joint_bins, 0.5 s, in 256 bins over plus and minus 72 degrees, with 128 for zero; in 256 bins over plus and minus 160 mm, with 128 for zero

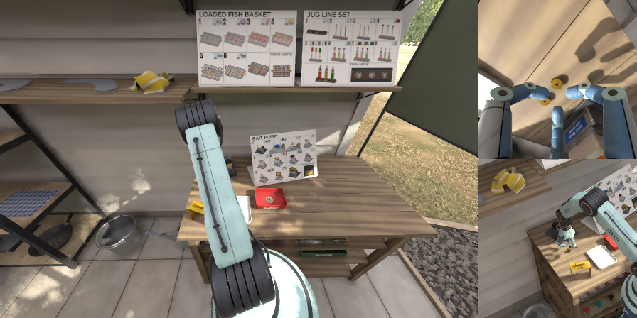R joints 75 42 95 13 42 -6, 115 -524 51, 0 0 -100, 21 -98 0, 30, tips 0 -23 133, 20 11 133, -19 12 132. Torso joints 256. Base. Head -90 38. Camera -26 123 718, 0 -79 -61, -100 0 0

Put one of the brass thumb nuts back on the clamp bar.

128 131 127 128 126 132 53 128 128 128 128 128 127 128 128 128 128 128 128 128 128 128
